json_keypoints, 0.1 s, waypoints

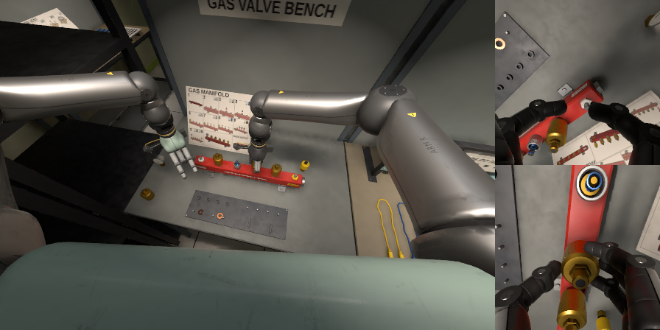R 532 -16 123, -1 1 -100, 100 3 -1, 42, tips 0 -27 144, 23 17 146, 0 32 147, -23 21 146. L 521 294 178, 1 -1 -100, 83 55 0, 22, tips 0 21 129, 23 -103 129, 0 -19 131, -23 -99 132. Base. Head 2 57. Camera 127 7 749, 54 2 -84, 4 -100 0
{"right": {"points": [532.7, -17.1, 242.8, 500.9, -16.8, 123.0, 562.6, -14.7, 122.6], "thumb": [0.0, -27.4, 144.2], "index": [23.0, 16.7, 145.6], "middle": [0.0, 32.1, 147.3], "ring": [-23.0, 20.9, 145.7]}, "left": {"points": [520.1, 294.8, 298.1, 538.2, 305.1, 178.1, 503.2, 281.9, 178.2], "thumb": [0.0, 20.8, 128.6], "index": [23.0, -102.8, 128.9], "middle": [0.0, -18.8, 131.1], "ring": [-23.0, -99.4, 132.0]}, "base": [0.0, 0.0, 0.000], "head": [0.043, 0.995]}

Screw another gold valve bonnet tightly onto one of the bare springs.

{"right": {"points": [533.4, -22.5, 286.4, 494.2, -25.8, 166.8, 570.2, -17.0, 166.1], "thumb": [0.0, -36.9, 144.5], "index": [23.0, 31.8, 145.6], "middle": [0.0, 39.6, 146.8], "ring": [-23.0, 33.3, 146.3]}, "left": {"points": [520.4, 294.2, 298.8, 538.2, 306.0, 178.9, 503.4, 281.5, 178.8], "thumb": [0.0, 20.8, 128.7], "index": [23.0, -103.5, 129.1], "middle": [0.0, -19.0, 131.1], "ring": [-23.0, -103.4, 128.0]}, "base": [0.3, 0.0, -0.001], "head": [0.044, 0.990]}
